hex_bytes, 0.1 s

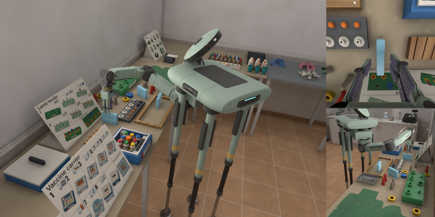R -306 835 1289, 0 100 -1, -32 0 -95, 48. Base. Camera 949, 3 53 85, 100 -7 0

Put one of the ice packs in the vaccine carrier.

7FC8028507FF7F2801989800800800
